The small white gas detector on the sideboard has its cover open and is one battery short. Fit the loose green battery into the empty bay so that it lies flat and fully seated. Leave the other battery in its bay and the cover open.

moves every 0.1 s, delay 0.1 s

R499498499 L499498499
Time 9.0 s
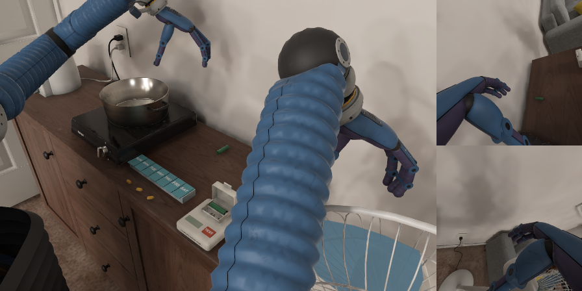C534 R557593357500600500600500503116t515473639i523611642m506611642r489611637e486587251 L476589487500600500400500497116t515527639i523389642m506389642r489389637e362594547

L500499499497503499500t500497501i500504500m500504500r500504500
L501500499491508498500t500494502i500507500m500507500r500507500
L502501499486511498500t500491502i500510500m500510500r500510500
L504501499485512498500t500490501i500510500m500510500r500510500
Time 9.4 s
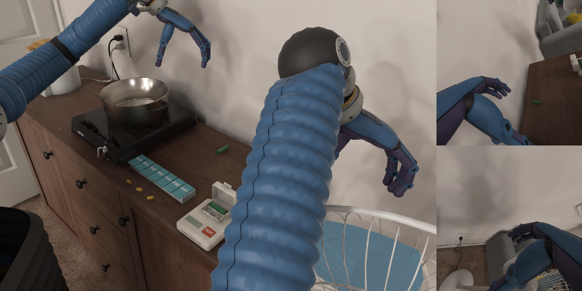C534 R557592357500600500600500503116t515473639i523611642m506611642r489611637e486587251 L476589487501600491400502504112t515522640i523395642m506395642r490394637e364601547

L504499498485512499500t500491503i500511500m500511500r500511500
L503498497485512499500t500491501i500510500m500511500r500511500
L503497496485512500500t500489500i500511500m500511500r500511500
L504497496485511502500t500488500i500510500m500511500r500510500
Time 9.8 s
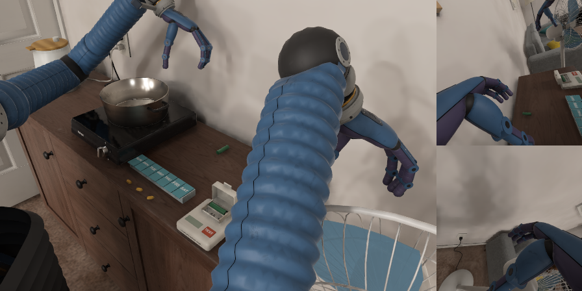C534 R557592357500600500600500503116t515473639i523611642m506611642r489611637e486587251 L478590485500595470402506520086t515510643i523409642m506409642r490408637e369617545

L505495496485511503500t500496499i500511500m500510500r500510500
L505492495484511504500i500511500m500510500r500510500
L504484492486507505500t500495498i500511500m500511500r500511500
L502475488489502507500t500493501i500506500m500510500r500510500
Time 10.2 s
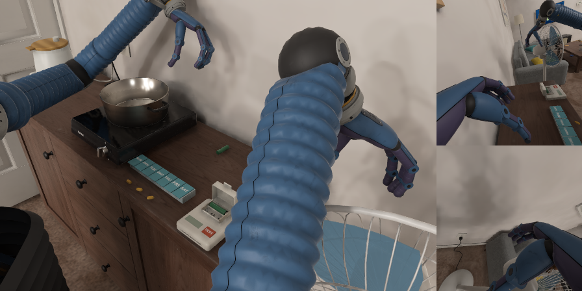C534 R557593357500600500600500503116t515473639i523611642m506611642r489611637e486587251 L480587482489586451406507534066t515503642i523423642m506422642r490421637e373621544

L499470486493497508500t500491501i500505500m500505500r500505500e494456506
L497472488499491507500t500490501i500504500m500503500r500503500e492461505
L495475490504486506500t500494501i500503500e503479501
L495481491506484505500t500494501i500505499m500503499e511495499
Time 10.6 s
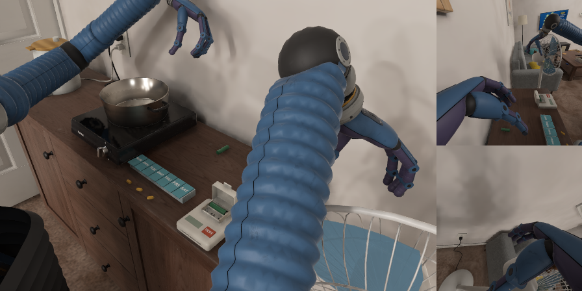C534 R556592357500600500600500503116t515473639i523611642m506611642r489611637e486587251 L480576477484582444404499527046t515491644i523430642m506430642r490429637e372606546

L496485493508483505500t499499500i500501500m500501500
L495490494508483505500t499499500
L495491494508483505500t500491501i500503499m500502500
L495494494508483505500t500499500i500499500m500499500
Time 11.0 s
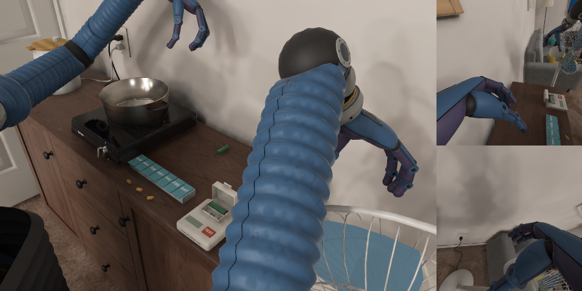C534 R557593358500600500600500503116t515473639i523611642m506611642r489611637e486587251 L479572475490586450401490503042t515489644i523432642m506431642r490430637e376604546

L497496494508483505500t500500499
L497499495507484506500t500503499i500497501
L497502496506484507500
L497505497506483507500
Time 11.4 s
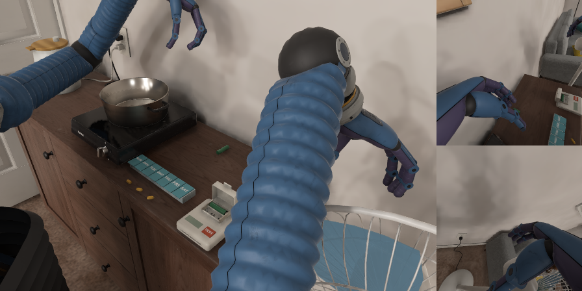C534 R557593357500600500600500503116t515473639i523611642m506611642r489611637e486587251 L478571474494590457404483477040t515486644i523431642m506431642r490430637e384604544

L498506497505484506500e510496498
L499503498503490503500e504496499
L498500498502496501500
hold
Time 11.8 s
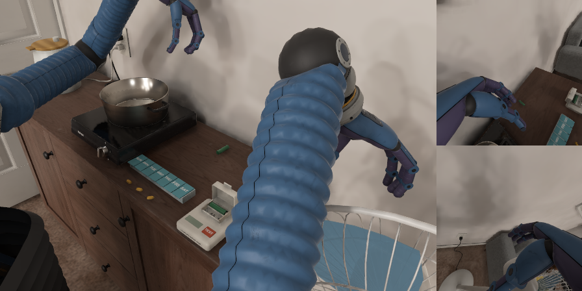C534 R557593357500600500600500503116t515473639i523611642m506611642r489611637e486587251 L478574474495592461411478459040t515486644i523431642m506431642r490430637e388602544

L499498499
hold
L499501499501496501500e499497500
L499507498502490504500e498495501
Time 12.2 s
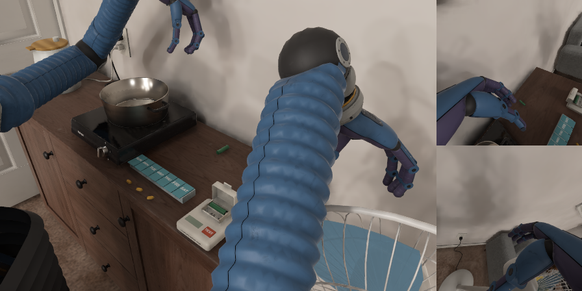C534 R557593357500600500600500503116t515473639i523611642m506611642r489611637e486587251 L478575474496592462413478457040t515486644i523431642m506431642r490430637e389602544

L499513498503485506500e501495500
L500516498503482506500e502497500
L501519499503481505500e500496500
L502522499503481505500e499498501
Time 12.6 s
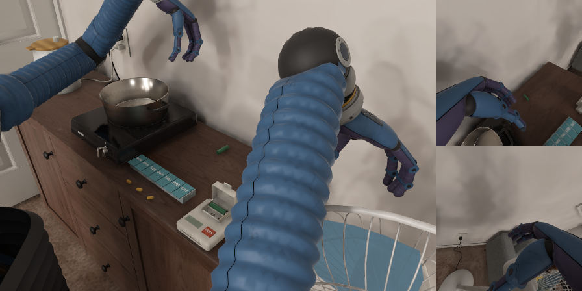C534 R557593357500600500600500503116t515473639i523611642m506611642r489611637e486587251 L478582474497593464428473436040t515486644i523431642m506430642r490430637e389600544

L502524499502482504500
L503527500502482504500e500501500
L504529500502481504500e500499500
L505531500502481503500e499498500
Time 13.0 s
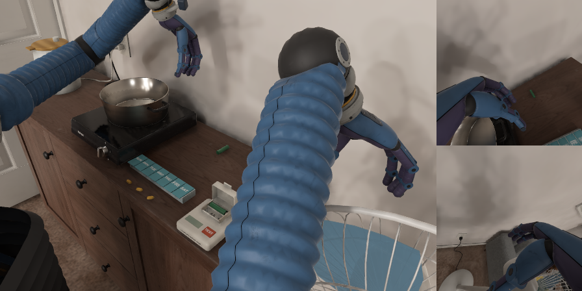C534 R557593357500600500600500503116t515473639i523611642m506611642r489611637e486587251 L480592474500594466446471421040t515486644i523431642m506430642r490430637e388599544

L506533500502481502500e499498500
L507534501502481501500e499497500
L508535501503481501500e502498500
L510536501503482501500e507498498
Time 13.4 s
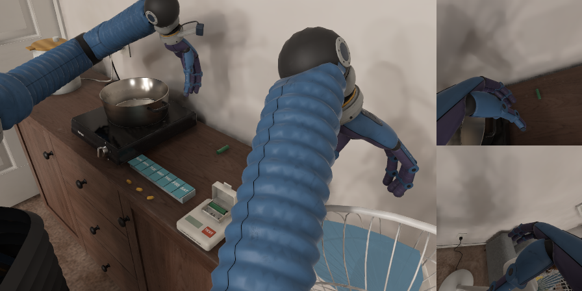C534 R557593357500600500600500503116t515473639i523611642m506611642r489611637e486587251 L483607475506595469471472408040t515486644i523431642m506430642r490430637e387598544

L511536500504482502500e512495497
L512536500504481502500e515491496
L513533499504481502500e517489496
L514532499505482502500e522488494
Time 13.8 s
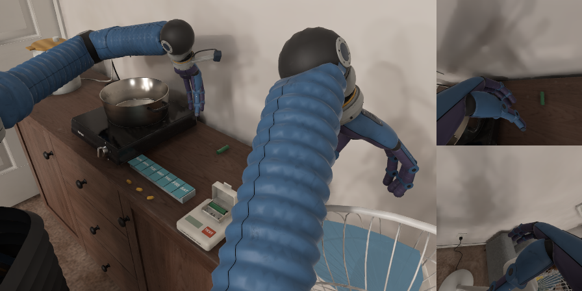C534 R557593357500600500600500503116t515473639i523611642m506611642r489611637e486587251 L489623476511597477498477403040t515486644i523431642m506430642r490430637e391595543

L515530499505482503500e526484492
L516527500505482504500e529481490
Re501499503 L517523500505482505500e531477488
L517521499504482505500e533477485
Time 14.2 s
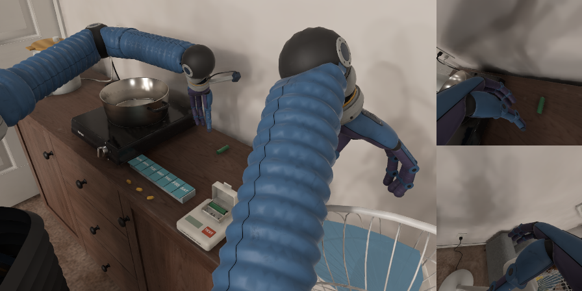C534 R557592357500600500600500503116t515473639i523611642m506611642r489611637e486587251 L496636477511598486524484404040t515486644i523431642m506430642r490430637e400589540

Re502505503 L516518498503483506500e534479485
L516511498503484506500e532478483
L511508499502488505500e524487487
L506501499
